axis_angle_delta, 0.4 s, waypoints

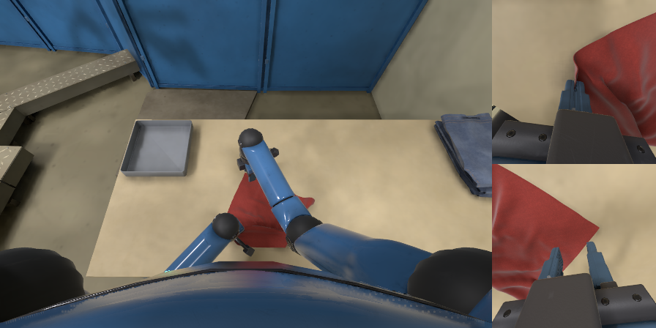R 511 -16 887, -1 -1 -100, 94 35 -1, 38. L 280 57 834, 9 0 -100, 62 -79 6, 3. Base. Head 0 60. Camera 98 1 1685, 50 0 -87, 0 -100 0

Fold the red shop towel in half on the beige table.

right position: -0.1 0.0 0.0
left position: -1.7 -0.8 0.0; rotation: -0.51 0.70 -0.51 0.1; gripper: 0.4
base: 1.7 0.7 0.1
head: -0.1 0.0
